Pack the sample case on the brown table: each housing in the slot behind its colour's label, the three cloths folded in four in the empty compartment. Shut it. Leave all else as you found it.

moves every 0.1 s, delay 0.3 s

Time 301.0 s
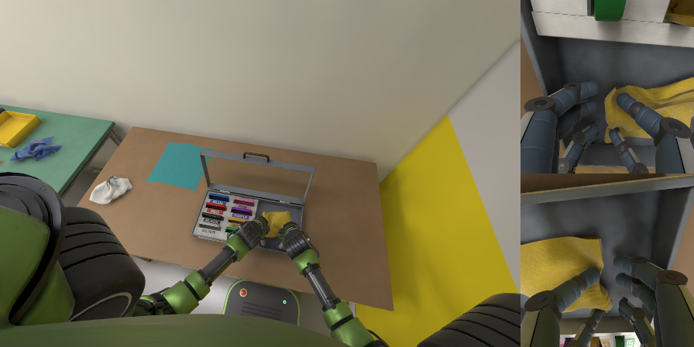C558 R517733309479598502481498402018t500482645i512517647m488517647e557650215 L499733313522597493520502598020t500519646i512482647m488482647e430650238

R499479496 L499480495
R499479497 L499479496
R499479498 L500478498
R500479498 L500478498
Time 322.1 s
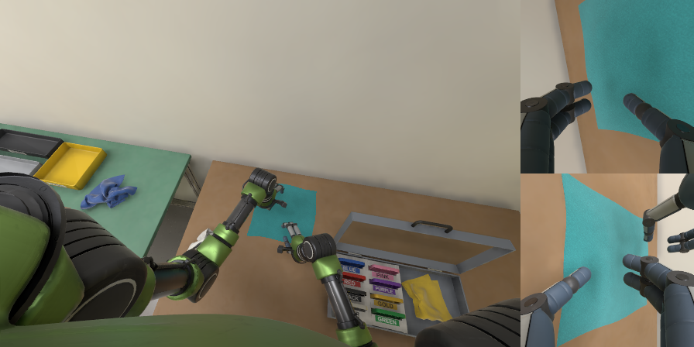C558 R520706309472568568507431572036t500473645i512526647m488526647e558646201 L512707350540580545464559428036t500527646i512475647m488474647e450651264

R499500501493517506500 L506499506494482498500
R499500501493517506500 L506500506493482498500
R498500501492517506500 L505500507493482497500
R499501502492517506500 L505500507493482498500
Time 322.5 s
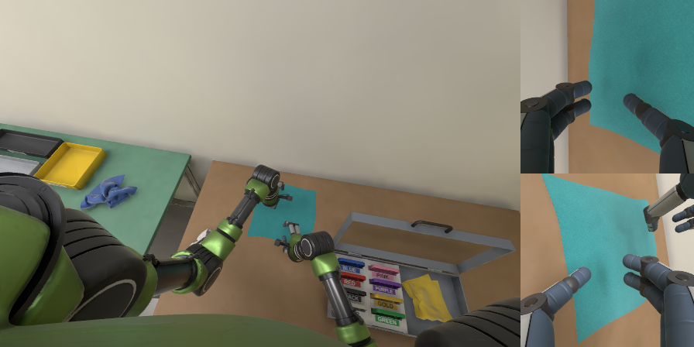C558 R520706310481572567528439574036t500473645i512526647m488526647e559647202 L514707353532582547483554418036t500527646i512475647m488474647e452650268

R499501502492517506500 L505500507493482498500
R499500502492517505500 L506500506493482498500
R498500501493516505500 L505500506494483498500
R499500500495511503500 L504500503496489499500
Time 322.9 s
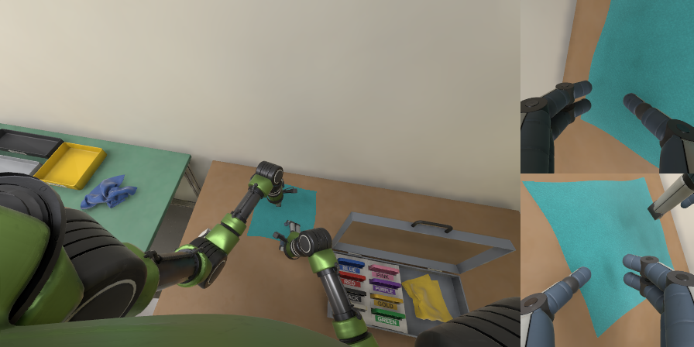C558 R520707310489577563547448571036t500473645i512526647m488526647e558648205 L516707356524585546504547412036t500527646i512475647m488474647e455649272

L501499501498495499500
hold
hold
R499499500 L500500499500500500500
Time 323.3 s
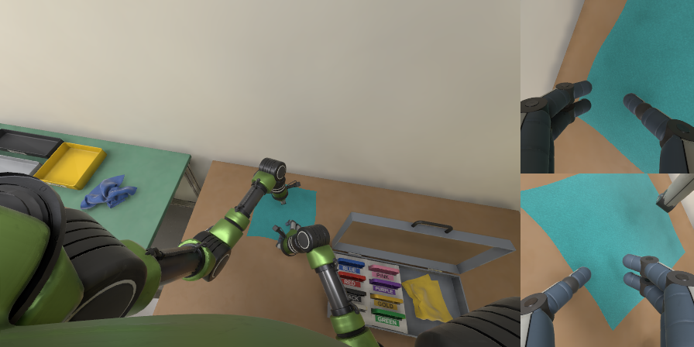C558 R519707311496582557562457566036t500473645i512526647m488526647e558649207 L517708357517588544521540411036t500527646i512475647m488474647e458647276

hold
hold
R499500500497506502500 L501499502498494500500
R499500501494512504500 L503499504495488499500
R499500501492516505500 L505500506493483498500
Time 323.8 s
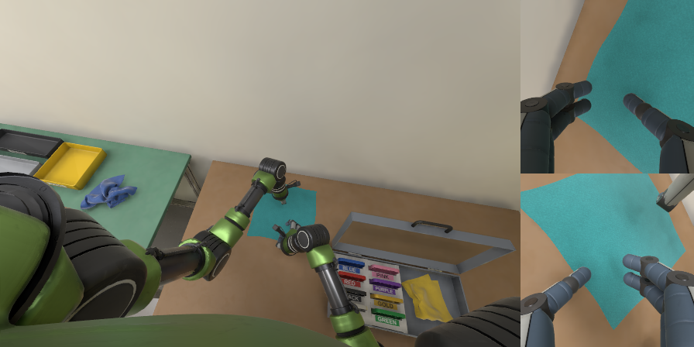C558 R519707311496582557562457566036t500473645i512526647m488526647e558649208 L518708357517588544521540411036t500527646i512475647m488474647e458647276

R499500501492517505500 L505501506492482498500
R499500501492517505500 L505500506493482499500
R499500501492517505500 L505500505493482499500
R499500501491517504500 L505499505493482498500
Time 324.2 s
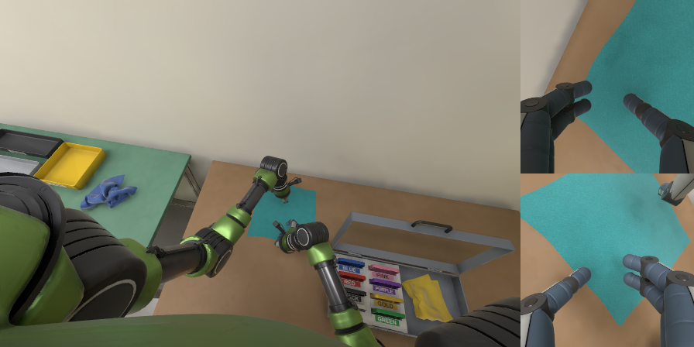C558 R519707311500586552572464559036t500473645i512526647m488526647e557649210 L519708359512591540535534413036t500527646i512475647m488474647e460646280

R499500501491517504500 L505499506493482498500
R499500501491517504500 L504500506493482498500
R499501502492517505500 L504500506493482499500
R500502501492517504500 L504501506492482499500
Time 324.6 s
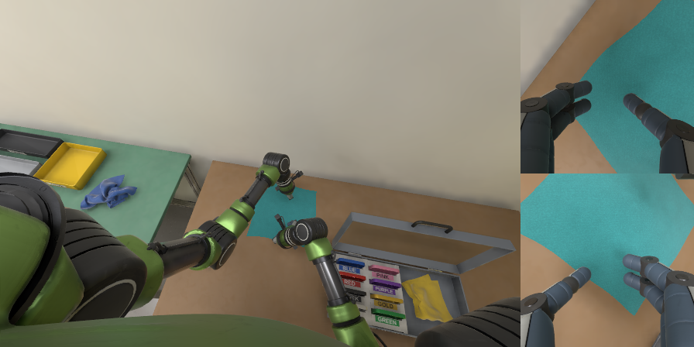C558 R519708312505591542585474545036t500473645i512526647m488526647e555650214 L520708361505594534554526420036t500527646i512475647m488474647e462644284

R499503501492517504500 L505502505492482498500
R499505502491516504500 L505505505493483498500
R499507502491516505500 L505506505493483498500
R499508502492516504500 L505508506493483498500
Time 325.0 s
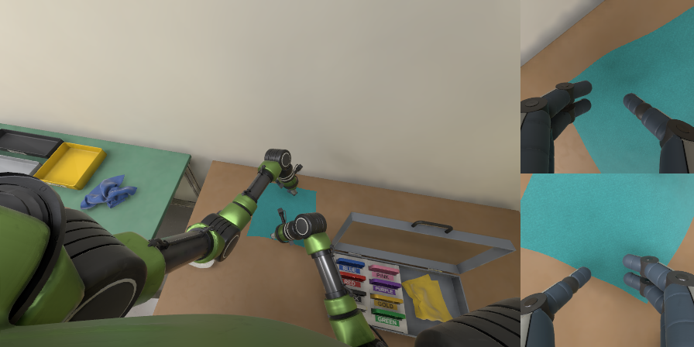C558 R519708312507594532593482531036t500473645i512526647m488526647e555651216 L522708363500596527569519430036t500527646i512475647m488474647e464642287

R498509502492517504500 L505509506493482498500
R498510501492517504500 L505510505493482498500
R498511502491516504500 L506510505493483498500
R497511502492516505500 L506511505493483498500
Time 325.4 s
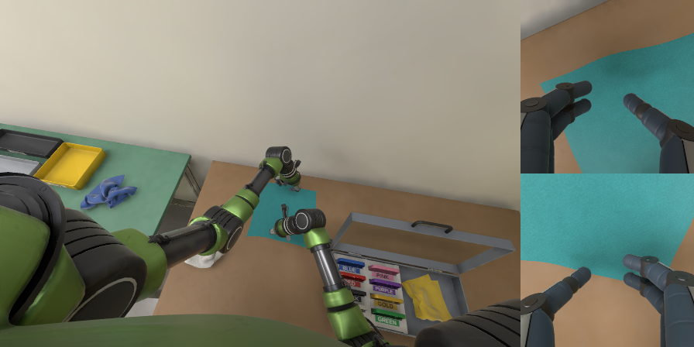C558 R519711313508598520599490513036t500473645i512526647m488526647e553651220 L524711365498598517583512445036t500527646i512475647m488474647e466639292

R497512502492516505500 L506511504493484498500
R496514502493514504500 L506513503494486499500
R496516502494511503500 L506515502495489499500
R496517501 L505517501497493499500
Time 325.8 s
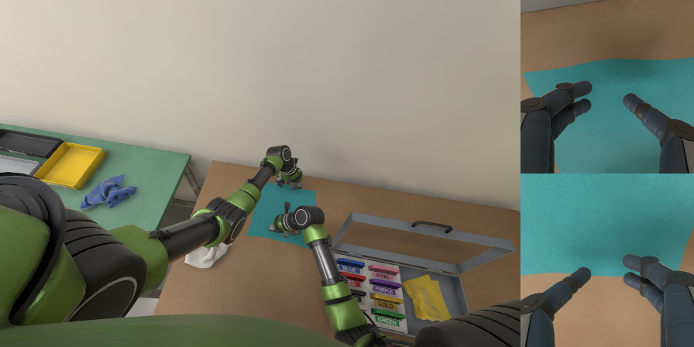C558 R518715313506600508600495493036t500473645i512526647m488526647e552652224 L526715367497600508593506464036t500527646i512475647m488474647e469636297

R496517500 L503517499
R497512499 L501511498
L500505498
hold
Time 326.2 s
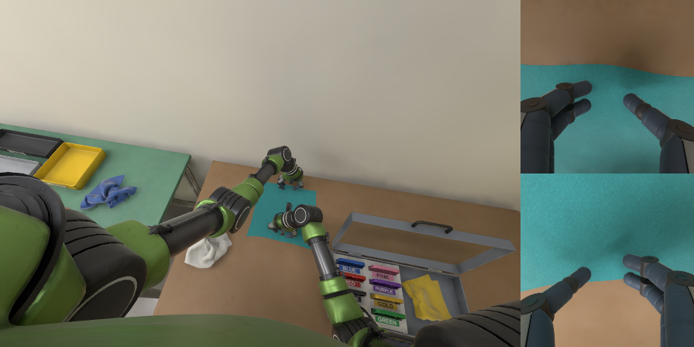C558 R517720314502600500598498479036t500473645i512526647m488526647e551652227 L528720368498600500597502478036t500527646i512475647m488474647e472631303

hold
hold
R500499500
hold
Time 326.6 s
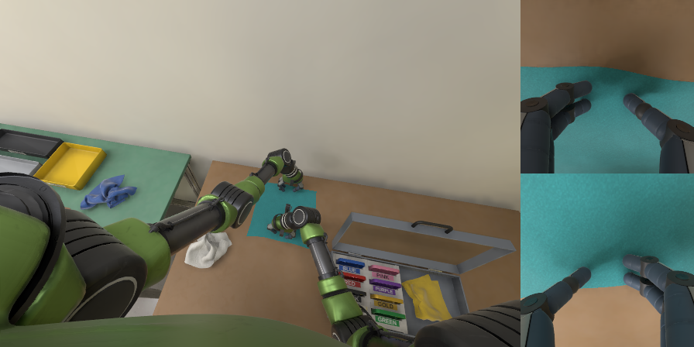C558 R516724314502600500598498479036t500473645i512526647m488526647e551652227 L528724368498600500598502478036t500527646i512475647m488474647e473629305

hold
R500499500 L499498499
hold
hold
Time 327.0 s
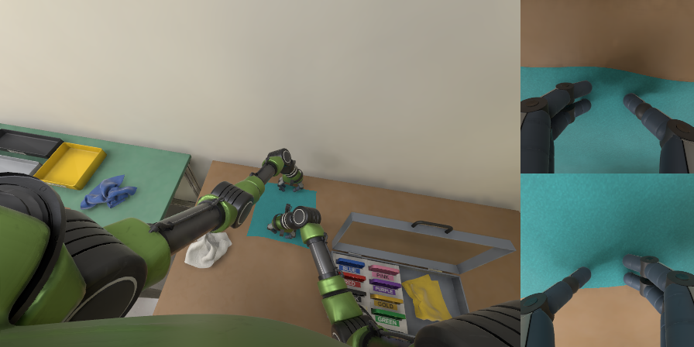C558 R516724314502600500598498479036t500473645i512526647m488526647e551652227 L528724368498600500598502478036t500527646i512475647m488474647e473629305

hold
L500499499
R499502499 L500501499
R499504499 L500504499
R499506499 L499506499
R499506499 L499506498
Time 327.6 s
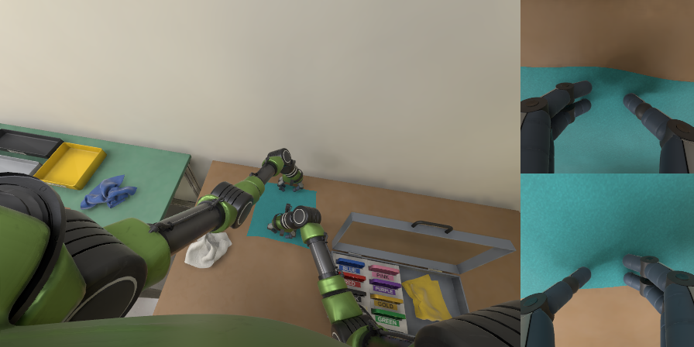C558 R517723314502600500598498479036t500473645i512526647m488526647e551652228 L528724368498600500598502478036t500527646i512475647m488474647e473629305

R500505499 L499505498
R500505498
L498503498
R500504499t500503501i500496500m500496500 L498502498t500497500i500504500m500504500
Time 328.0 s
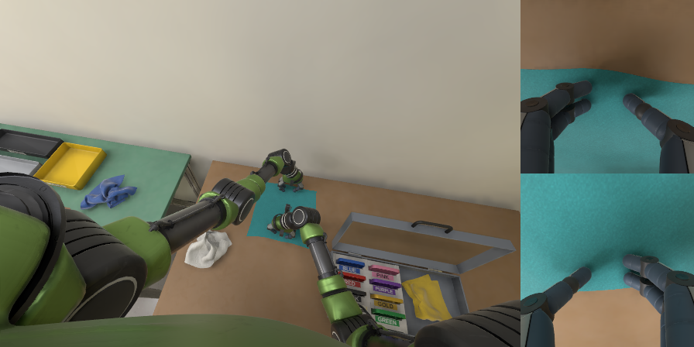C558 R516725314502600500598498479035t500473645i512526647m488526647e551652228 L529725368498600500598502478035t500527645i512475647m488474647e474627307

R500503498i500495500m500495500 Lt500496500i500505500m500505500
Rt500504501i500495500 Lm500505500
R501503498t500504500i500495500m500495500 Lt500496500i500505500m500505500
Rt500505500i500495500m500495500 Lt500496501i500505500m500505500
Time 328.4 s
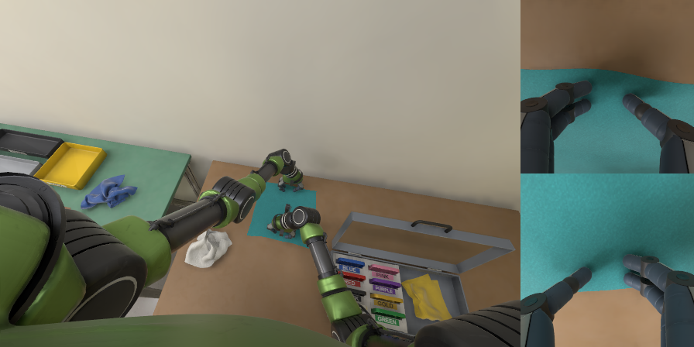C558 R516725315501600500598499479034t500474645i512525647m488525646e551652229 L529725369499600500598501478034t500526645i512475647m488475647e475626308

R501502498t500505500i500495500 Lm500505500
Ri500495500m500495500 Lt500496500i500505500m500505500
Rt500504500i500495500m500495500 Lt500496500i500505500m500505500
R500503498t500504500i500495500 Lt500496500i500505500m500505500
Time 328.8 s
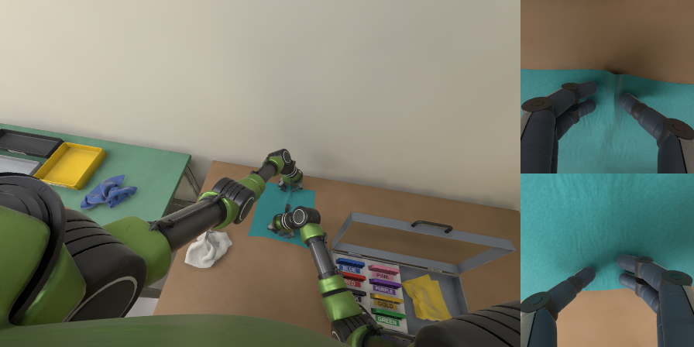C558 R516725315501600500598499479022t500479645i512518647m488519646e551652228 L529725369499600500598501478022t500520645i512482646m488482647e475626307

Ri500495500m500495500 Lt500496500i500505500m500505500
Rt500504500i500495500m500495500 L498502498t500497501i500505500m500505500
Ri500495500m500495500 Lt500497501i500505500m500505500
Rt500503501i500495500m500496500 Lt500496500i500505500m500505500
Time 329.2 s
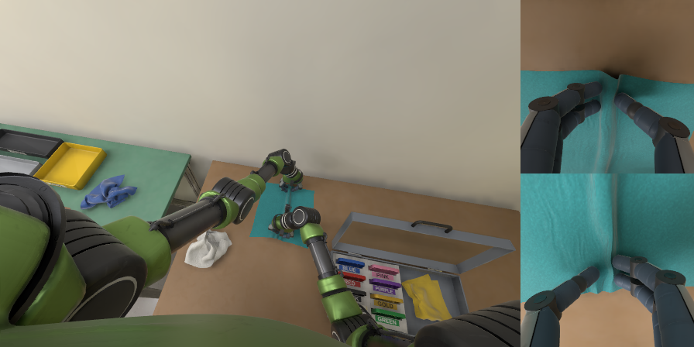C558 R516725315501600500598499479014t500483645i512514646m488514646e551652228 L529725368499600500598501478013t500516645i512486646m488487647e474627307

Rt500503501i500495500m500496500 Lt500500501i500505500m500506500
Rt500504500i500495500m500496500 Lt500501500i500505500m500506499
Rt500504500i500495500m500496500 L498502498i500505500m500501499
Rt500505500i500494499m500495500 Li500505500
